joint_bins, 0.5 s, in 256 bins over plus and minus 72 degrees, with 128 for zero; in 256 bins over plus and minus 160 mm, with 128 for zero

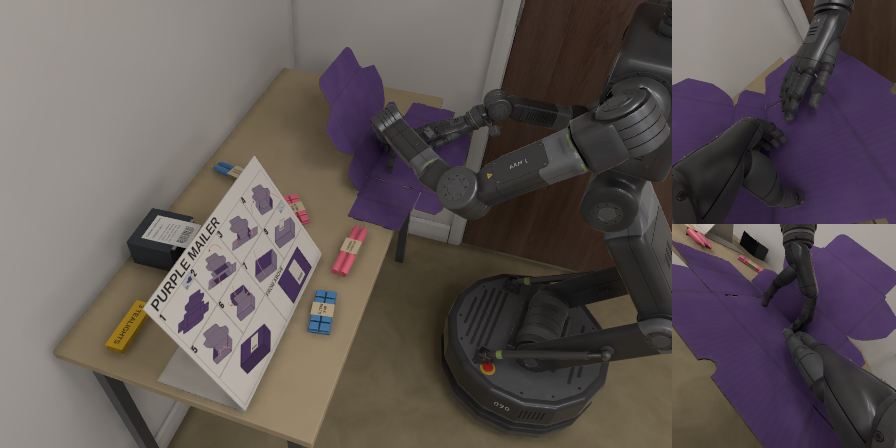R joints 2 15 -22 105 20 -50 -4, 427 -88 760, 18 15 -97, 86 45 23, 25, tips 56 104 75, 27 144 97, 3 144 112, -18 137 105, -40 123 85. L joints 47 17 -51 67 69 -62 -45, 522 32 797, 1 -1 -100, -27 96 -1, 72, tips 15 -1 124, 22 -88 126, 5 -88 125, -12 -91 121, -28 -93 108. Torso joints 329. Base. Camera 92 1179 1769, 33 -62 -71, -88 -48 1

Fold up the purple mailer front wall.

84 143 131 158 122 155 125 59 128 128 128 128 128 128 129 134 124 129 135 122 128 128 128 128 128 128 128 128 128 128 199 129 126 128 128 126 128 128 126 128 128 128 128 128 128 128 128 128 128 128
